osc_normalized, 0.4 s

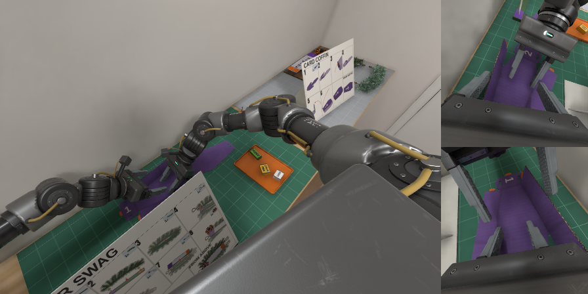R 525 -51 879, -8 71 -70, 99 11 0, 50. L 539 -13 920, 22 -68 -70, -94 -33 2, 100. Base. Head -31 51. Camera 113 -39 1548, 54 -33 -78, -52 -85 0

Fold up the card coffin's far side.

[0.000, 0.000, 0.000, 0.000, 0.000, 0.000, 0.09, -0.123, -0.037, -0.015, 0.000, 0.000, 0.000, -0.82, 0.000, 0.000, 0.000, 0.000, 0.000]
